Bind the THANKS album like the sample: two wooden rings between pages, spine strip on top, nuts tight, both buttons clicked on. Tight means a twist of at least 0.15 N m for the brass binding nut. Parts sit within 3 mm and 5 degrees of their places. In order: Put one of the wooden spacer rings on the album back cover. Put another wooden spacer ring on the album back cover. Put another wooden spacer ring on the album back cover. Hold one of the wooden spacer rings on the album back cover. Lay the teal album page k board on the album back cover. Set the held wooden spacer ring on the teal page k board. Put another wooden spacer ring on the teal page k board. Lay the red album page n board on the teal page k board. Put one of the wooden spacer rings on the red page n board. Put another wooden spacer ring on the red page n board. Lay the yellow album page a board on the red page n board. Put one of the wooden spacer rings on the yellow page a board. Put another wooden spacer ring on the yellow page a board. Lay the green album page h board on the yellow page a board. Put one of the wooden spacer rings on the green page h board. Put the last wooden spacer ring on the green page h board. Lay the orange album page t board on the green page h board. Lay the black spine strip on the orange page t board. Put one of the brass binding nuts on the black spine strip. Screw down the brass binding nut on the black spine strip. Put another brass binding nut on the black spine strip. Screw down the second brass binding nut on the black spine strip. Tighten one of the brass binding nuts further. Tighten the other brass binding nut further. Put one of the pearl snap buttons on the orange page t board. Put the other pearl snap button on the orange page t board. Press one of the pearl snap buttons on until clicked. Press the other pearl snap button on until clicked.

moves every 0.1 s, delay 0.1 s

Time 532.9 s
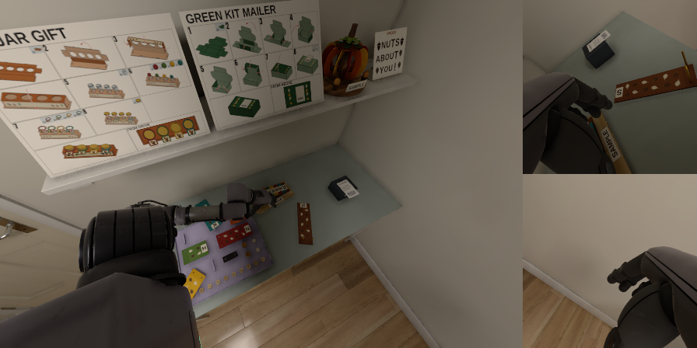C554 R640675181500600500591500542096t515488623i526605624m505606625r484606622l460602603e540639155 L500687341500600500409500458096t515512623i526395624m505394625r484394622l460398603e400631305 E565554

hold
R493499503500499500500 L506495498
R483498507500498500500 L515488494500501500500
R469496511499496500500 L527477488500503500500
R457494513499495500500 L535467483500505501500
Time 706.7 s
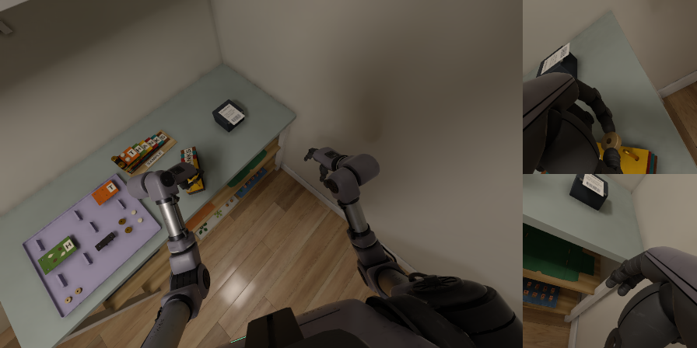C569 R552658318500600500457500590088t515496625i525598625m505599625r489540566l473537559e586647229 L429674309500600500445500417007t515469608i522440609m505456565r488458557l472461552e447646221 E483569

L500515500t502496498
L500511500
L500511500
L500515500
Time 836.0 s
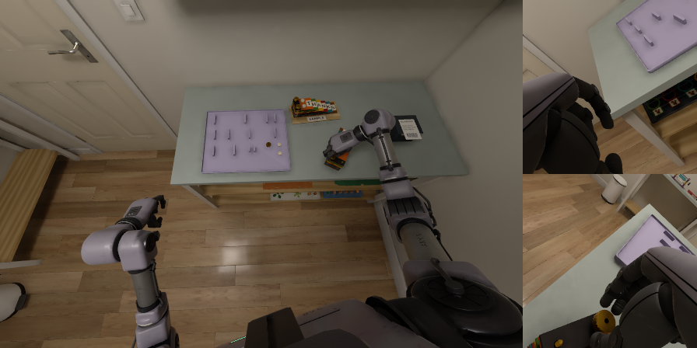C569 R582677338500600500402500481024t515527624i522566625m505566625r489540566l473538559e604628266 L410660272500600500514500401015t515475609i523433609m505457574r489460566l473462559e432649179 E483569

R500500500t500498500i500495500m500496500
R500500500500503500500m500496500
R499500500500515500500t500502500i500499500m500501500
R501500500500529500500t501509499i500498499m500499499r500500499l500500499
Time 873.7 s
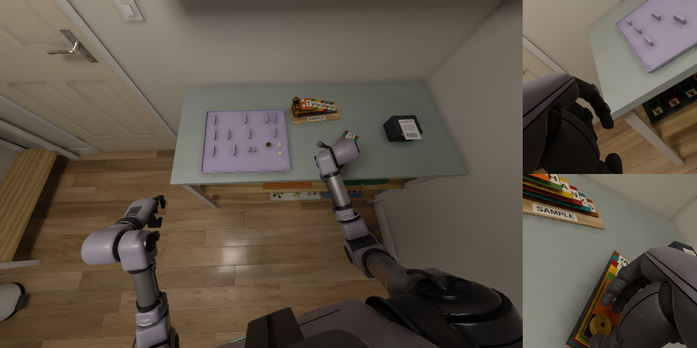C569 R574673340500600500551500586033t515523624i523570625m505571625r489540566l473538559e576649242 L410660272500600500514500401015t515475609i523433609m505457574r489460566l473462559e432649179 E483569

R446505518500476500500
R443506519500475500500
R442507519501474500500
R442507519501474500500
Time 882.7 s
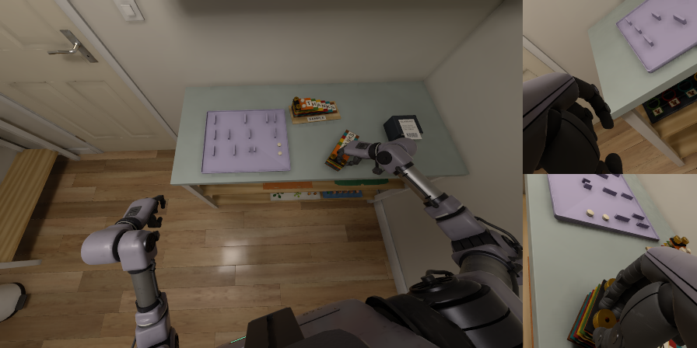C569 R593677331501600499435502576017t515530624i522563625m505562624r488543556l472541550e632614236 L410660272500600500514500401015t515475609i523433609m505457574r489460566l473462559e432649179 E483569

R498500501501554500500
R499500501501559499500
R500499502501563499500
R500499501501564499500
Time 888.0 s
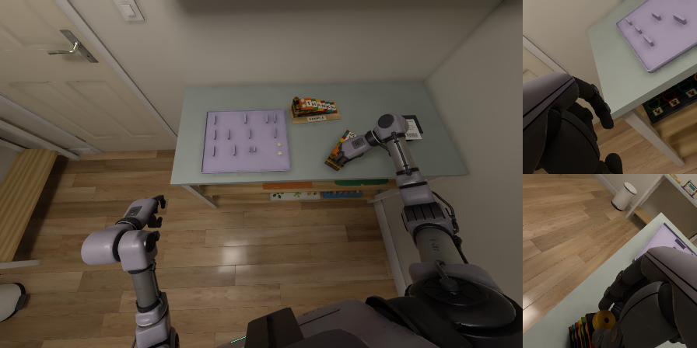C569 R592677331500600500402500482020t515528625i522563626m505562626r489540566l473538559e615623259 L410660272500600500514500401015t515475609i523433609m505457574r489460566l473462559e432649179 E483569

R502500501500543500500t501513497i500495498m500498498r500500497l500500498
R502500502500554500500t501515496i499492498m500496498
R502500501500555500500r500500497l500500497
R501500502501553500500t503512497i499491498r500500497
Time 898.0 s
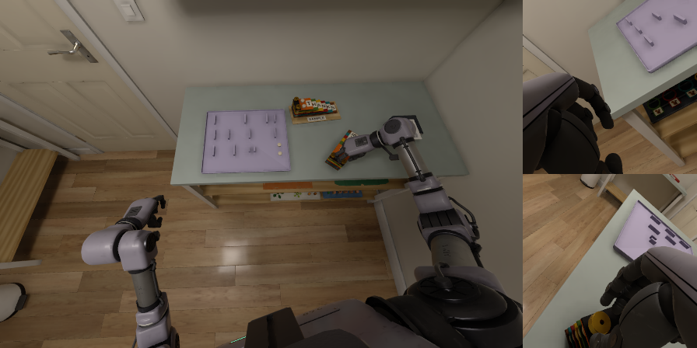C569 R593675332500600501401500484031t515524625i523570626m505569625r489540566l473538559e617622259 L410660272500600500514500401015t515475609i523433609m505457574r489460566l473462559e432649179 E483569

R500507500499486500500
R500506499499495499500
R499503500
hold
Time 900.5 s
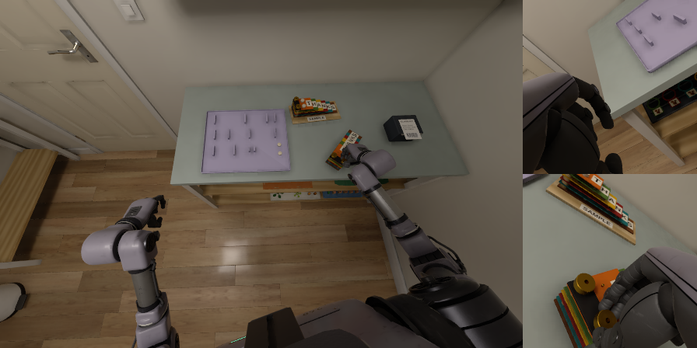C569 R593677332499600500542500591017t515530624i522561625m505563625r488542556l473539552e605641231 L410660272500600500514500401015t515475609i523433609m505457574r489460566l473462559e432649179 E483569

R499500500500560499500
R499500500500554499500
R499500500499545499500
R499500500499528499500
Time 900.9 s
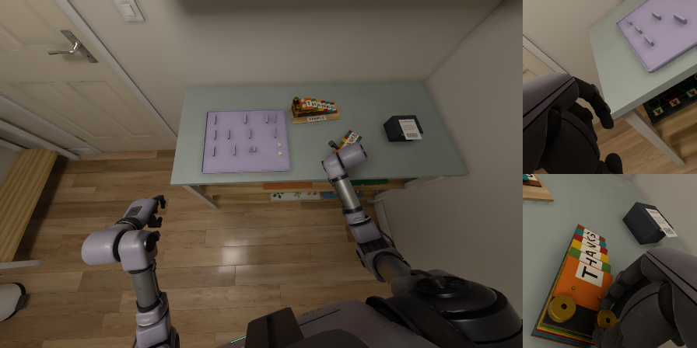C569 R593677332499600501589500545017t515530624i522561625m505563625r488542556l472540551e582648243 L410660272500600500514500401015t515475609i523433609m505457574r489460566l473462559e432649179 E483569

hold
hold
hold
hold
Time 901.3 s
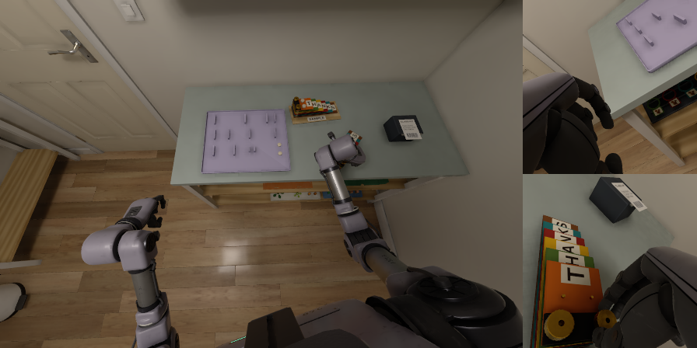C569 R593677332500600500596500529017t515530624i522561625m505563625r488542556l472540551e579648245 L410660272500600500514500401015t515475609i523433609m505457574r489460566l473462559e432649179 E483569

hold
R501499499t501507498i500496499m500497499
Rt500501500i500499500m500499500
Rt500499500i500501500m500501500
R501499500
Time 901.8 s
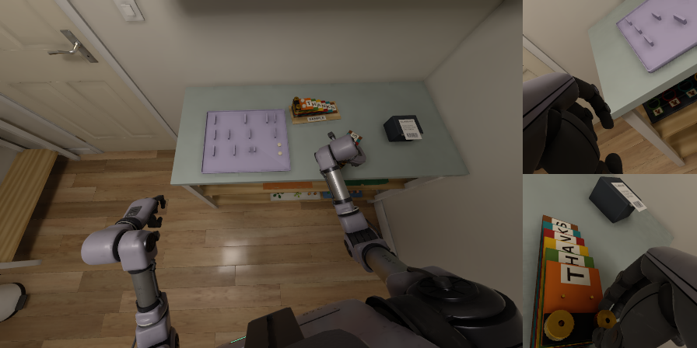C569 R593677332500600500596500529019t515529624i522562626m505563625r488542556l472540551e579648245 L410660272500600500514500401015t515475609i523433609m505457574r489460566l473462559e432649179 E483569

R501497499500498500500t500499500i500501500m500501500
R500496499500495500500i500501500m500501500
R500494500500485500500t500496500i500504500m500504500
R500493501500471500500t500495500i501508500m500505500r500499504l500499503
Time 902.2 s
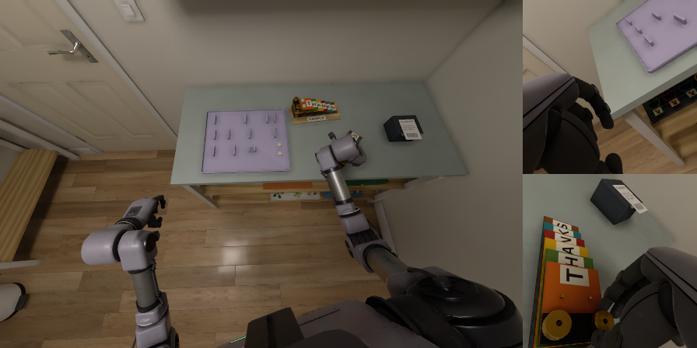C569 R593676332500600500594500534022t515528624i522564626m505565625r488542556l472540551e582648243 L410660272500600500514500401015t515475609i523433609m505457574r489460566l473462559e432649179 E483569

R501496500500456500500t500497500i501506500r500499505l500499504
R500499499500445500500r500500506l500499505
R500500499500440500500m500501500r500499506l500499505
R500499499500439501500l500499504
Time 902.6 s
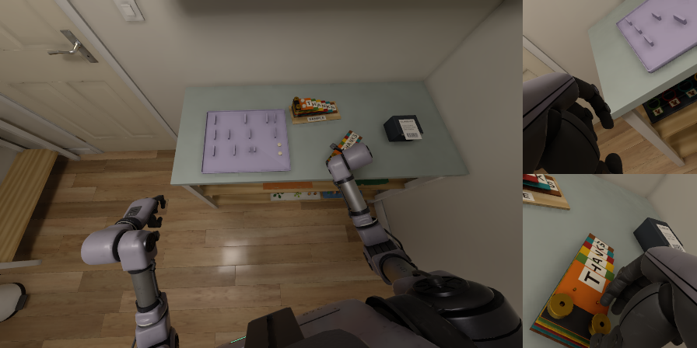C569 R593674332501600500555500584031t515524624i523570626m505569625r488541562l473538556e604642232 L410660272500600500514500401015t515475609i523433609m505457574r489460566l473462559e432649179 E483569

R499499499500439501500r500499503
R499499499500439501500
R499499500500444502500l500500501
R500499501500449502500
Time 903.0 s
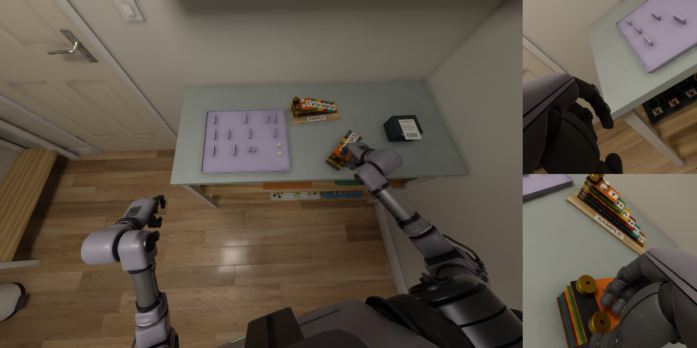C569 R593674331502600499473501596031t515524624i523570626m505570625r489540565l473538559e631617233 L410660272500600500514500401015t515475609i523433609m505457574r489460566l473462559e431649179 E483569

R501500501500453501500
R501500500500453501500
R501499500499452501500
R500498501499448501500
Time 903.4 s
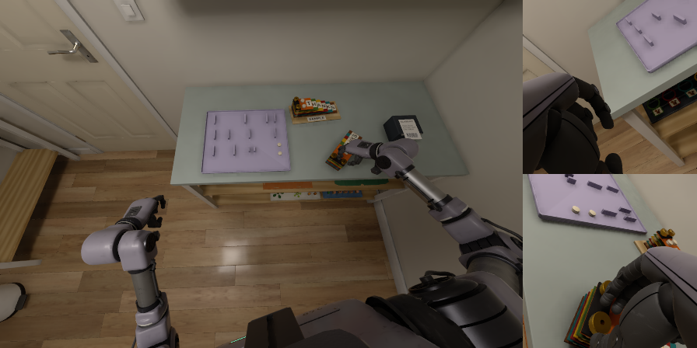C569 R593675331501600500419501559031t515524624i523570626m505570625r489540566l473538560e632611243 L410660272500600500514500401015t515475609i523433609m505457574r489460566l473462559e432649179 E483569

R499499501499444501500
R498500500500448502500
R498502500499456501500
R499505500499472500500
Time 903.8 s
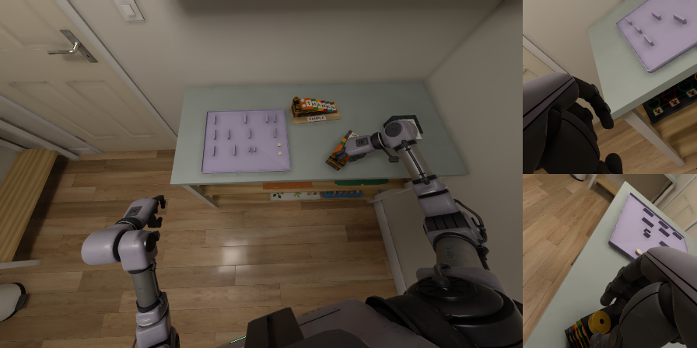C569 R593674332499600501400500490031t515524624i523570626m505570625r489540566l473538560e617622258 L410660272500600500514500401015t515475609i523433609m505457574r489460566l473462559e432649179 E483569

R499508500499486500500
R500507499499494499500
hold
R500500500
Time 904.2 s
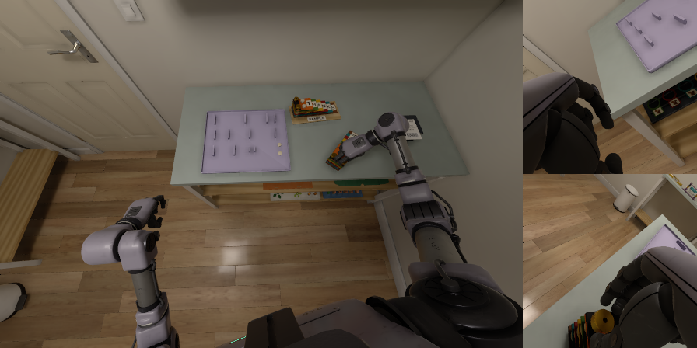C569 R593677331500600500404500471031t515524624i523570626m505570625r489540566l473538560e612624262 L410660272500600500514500401015t515475609i523433609m505457574r489460566l473462559e432649179 E483569

hold
Rt500502500i500498500m500499500
R500500500500501500500t500505500i499494500m500496500
Rt500505500m500495500
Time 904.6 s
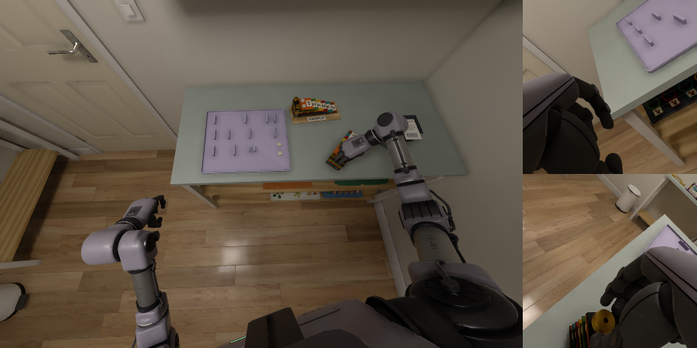C569 R593677331500600500404500472025t515527625i522567626m505567625r489540566l473538560e612624262 L410660272500600500514500401015t515475609i523433609m505457574r489460566l473462559e432649179 E483569

R501500499500501500500t500505500i499494500m500495500
R500500499500502500500t501500500i500495500m500495500
Rt500502500i500498500m500499500
R500500500500502500500t501506498i500497499m500499499r500500499l500500499
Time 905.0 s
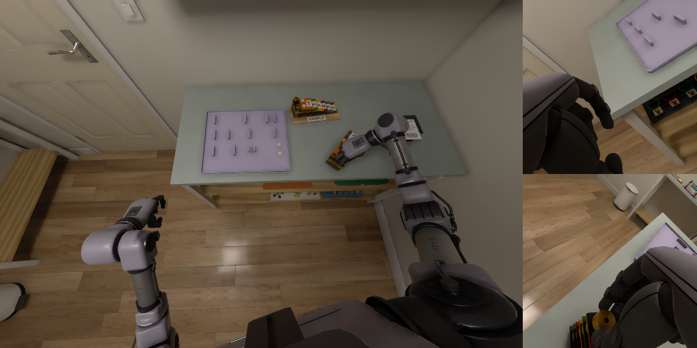C569 R593677331500600500404500473020t515527625i522562626m505563625r489540566l473538560e613624261 L410660272500600500514500401015t515475609i523433609m505457574r489460566l473462559e432649179 E483569

R500500501500512500500t500508498i500498499r500500497l500500497
R500500501500526500500t500508498i500496499m500497499
R501500500500542500500r500500497
R501500500500552500500t502508499i500495499m500495499r500500497l500500498
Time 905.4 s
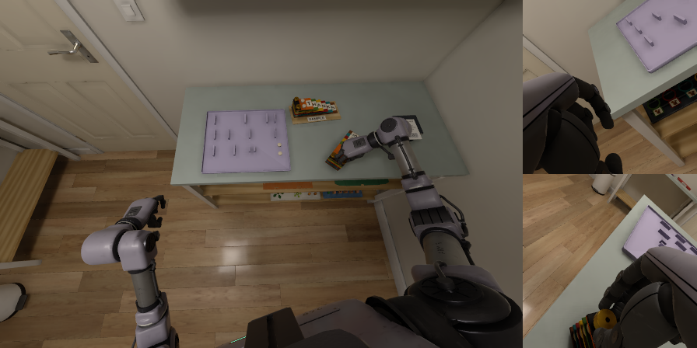C569 R593677332501600499401501515018t514530624i522562626m505563625r489540562l473538557e621621254 L410660272500600500514500401015t515475609i523433609m505457574r489460566l473462559e432649179 E483569

R500500500501555500500t502509498i500494498l500500498
R499501500501553501500t502510497m500495498r500500497l500500498
R498500500501551501500t502512497i499493498m500494498l500500498
R498500500501549501500t502513497r500501497l500501498
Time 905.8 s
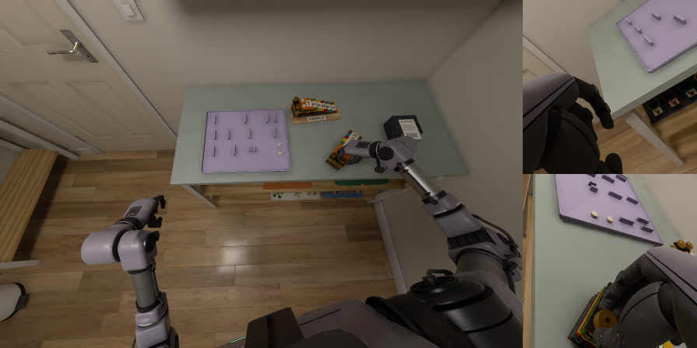C569 R593677332501600499436501577017t514530624i522562625m505563625r489540559l473538554e632614239 L410660272500600500514500401015t515475609i523433609m505457574r489460566l473462559e431649179 E483569

R498500500501548500500m500494498l500501498
R498500500501553500500r500501498l500501498
R499500501501558500500t503513496r500501499
R499500501501561499500
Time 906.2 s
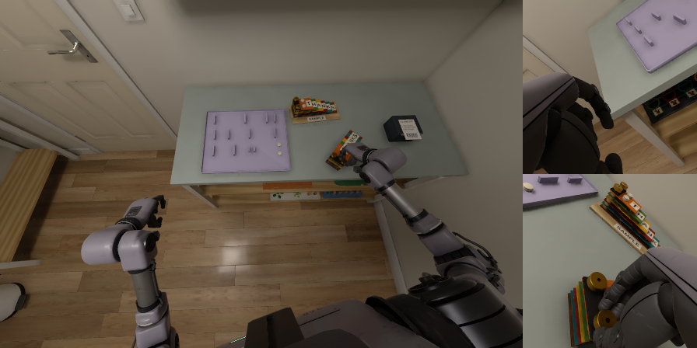C569 R593677332499600499495501600017t514530624i522562626m505563625r488542557l473539552e621629230 L410660272500600500514500401015t515475609i523433609m505457574r489460566l473462559e432649179 E483569

R500500501501562499500r500501499l500501499
R500500501501563499500
R500500501500561499500
R499500500499555499500
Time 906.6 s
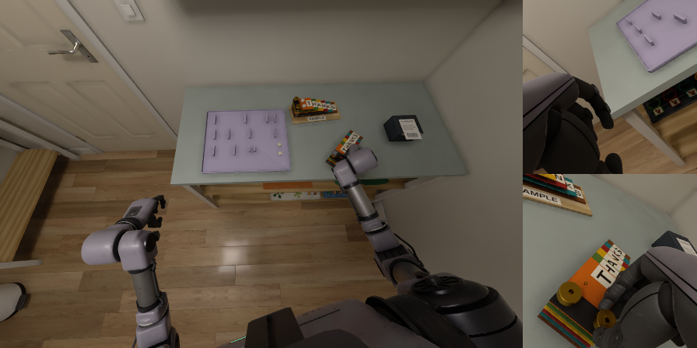C569 R593677332499600501573500569017t515530624i522562626m505563625r488543556l472540551e592646236 L410660272500600500514500401015t515475609i523433609m505457574r489460566l473462559e432649179 E483569

R499500500499548499500
R500500500499532499500
hold
R500500499t502511497m500495498l500501500
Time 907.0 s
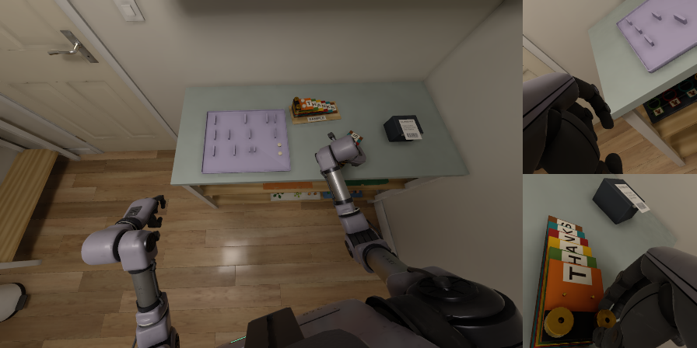C569 R593677332499600500596500529017t515530624i522562626m505563625r488543556l472540551e579648245 L410660272500600500514500401015t515475609i523433609m505457574r489460566l473462559e432649179 E483569

Rt502509498i500495498m500496498
hold
R500500500t501506499i500496499m500497499
Rt500502500i500499500m500499500
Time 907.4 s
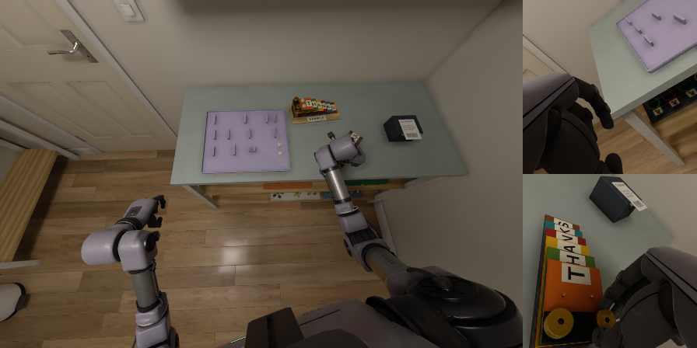C569 R593677332500600500596500529018t515530624i522562625m505563625r488543556l472541551e579648245 L410660272500600500514500401015t515475609i523433609m505457574r489460566l473462559e432649179 E483569

R501500500t500500499i500500501m500500501
R501499499t500500499i500501500m500501500
R501499499500499500500t500500499
R501497500500498500500t500499500i500501499m500502499
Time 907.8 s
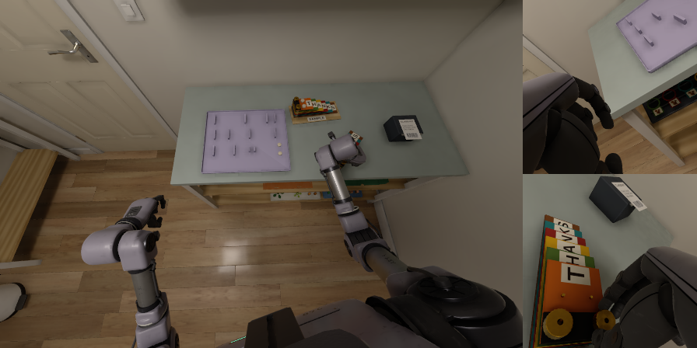C569 R593677332500600500595500530021t515528624i522564626m505564625r488543556l472541551e580648245 L410660272500600500514500401015t515475609i523433609m505457574r489460566l473462559e432649179 E483569

R500496500500495500500t500497501i500503500m500504500
R500494500500484500500t500494500i501507500m500506500r500499503l500498503
R500494500500470500500t500496500m500504500r500499505l501498505
R501496499500455500500t500498500i500503500r500499505l501498506
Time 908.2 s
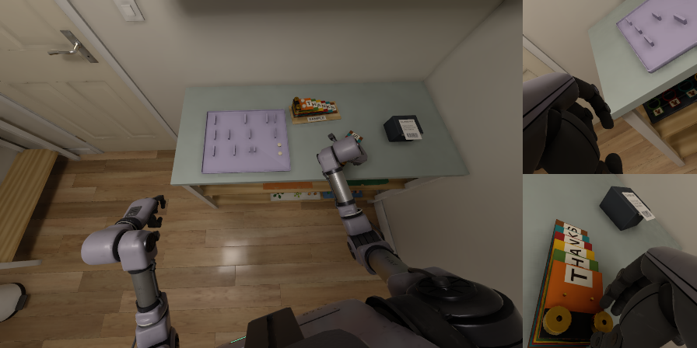C569 R593675332500600500587500550031t515523624i522570626m505569625r488542558l473539554e585648241 L410660272500600500514500401015t515475609i523433609m505457574r489460566l473462559e432649179 E483569

R500498499500444500500r500499506l500499505
R500499499501438500500r500499505
R500499500501439501500r500499504l500500502
R499500499500438501500
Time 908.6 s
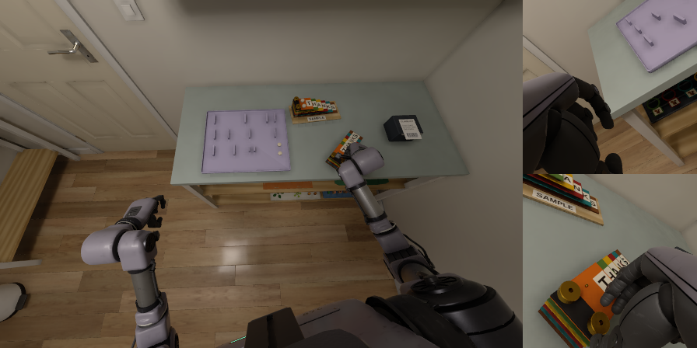C569 R593674332501600500513500599032t515523625i523570626m505569625r489540565l473538559e613636230 L410660272500600500514500401015t515475609i523433609m505457574r489460566l473462559e431649179 E483569

R499499499500440502500r500500501
R499499500500444502500
R501499501500450501500
R501500501500453501500
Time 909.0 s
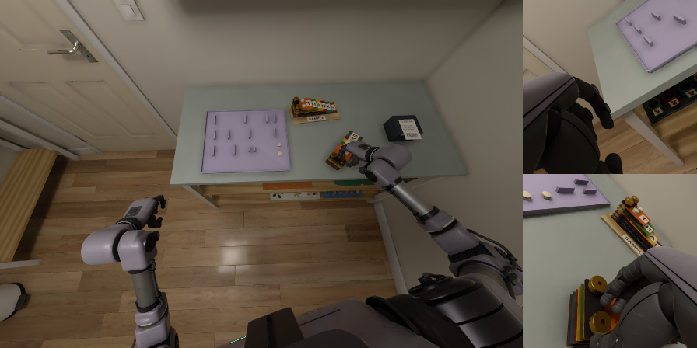C569 R593675331501600500447501585032t515523625i523570626m505569625r489540566l473538559e633613236 L410660272500600500514500401015t515475609i523433609m505457574r489460566l473462559e431649179 E483569

R501500500499454501500
R501499500499452501500
R499498501500448501500
R498499500500443501500
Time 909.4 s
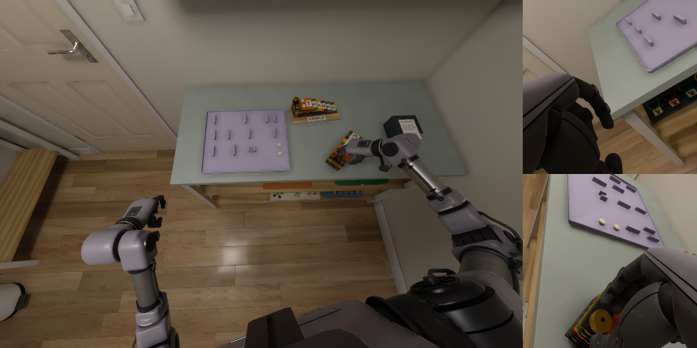C569 R593675331501600501403501524032t515523625i523570626m505569625r489540566l473538559e629614247 L410660272500600500514500401015t515475609i523433609m505457574r489460566l473462559e432649179 E483569

R498500500499448501500
R498502500498457501500
R499505500498473500500
R500508499499487500500
